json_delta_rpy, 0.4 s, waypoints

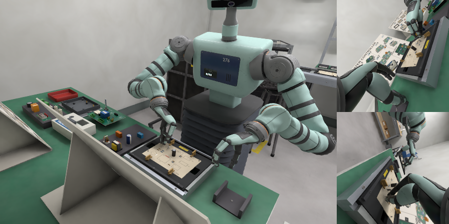R 513 33 50, 44 12 -89, 5 99 16, 0, tips 13 35 105, 14 44 106, 5 37 58. L 490 246 65, 42 -5 -91, -80 45 -40, 52, tips 13 -7 105, 17 -71 105, 3 -71 105. Camera 972 413 448, -70 -56 -43, -65 76 7

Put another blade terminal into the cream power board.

{"right": {"position": {"x": -0.3, "y": 0.1, "z": -3.8}, "thumb": {"thumb_x": 1.2, "thumb_y": 5.5, "thumb_z": -1.8}, "index": {"index_x": 1.0, "index_y": -5.8, "index_z": -1.9}, "middle": {"middle_x": 0.0, "middle_y": 0.0, "middle_z": 0.8}}, "left": {"position": {"x": 0.2, "y": 0.2, "z": -0.2}, "thumb": {"thumb_x": 0.1, "thumb_y": 0.3, "thumb_z": 0.0}, "index": {"index_x": 0.0, "index_y": -0.2, "index_z": 0.0}, "middle": {"middle_x": 0.0, "middle_y": -0.1, "middle_z": 0.0}}}
